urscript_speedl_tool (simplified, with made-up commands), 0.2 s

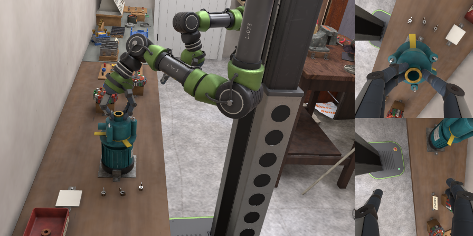R 69 566 1209, -27 95 -15, -96 -28 -9, 126, tips 0 -75 146, 12 74 147, -12 74 147. L -140 593 998, 0 100 0, -89 0 -45, 25, tips 0 22 145, 12 -19 146, -12 -20 147. Base. Camera 1607, 5 51 86, 100 -9 0

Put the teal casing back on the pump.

right: speedl(in_tool([0.000, 0.000, 0.000, 0.00, 0.00, 0.00]), a=5)
right: rq_move(0)
right: set_thumb([0.000, 0.000, 0.000])
right: set_index([0.000, 0.000, 0.000])
right: set_middle([0.000, 0.000, 0.000])
left: speedl(in_tool([0.000, 0.000, 0.000, 0.00, 0.00, 0.00]), a=5)
left: rq_move(197)
left: set_thumb([0.000, 0.006, 0.001])
left: set_index([0.000, -0.007, 0.001])
left: set_middle([0.000, -0.007, 0.000])
set_base([0.000, 0.000, 0.00])
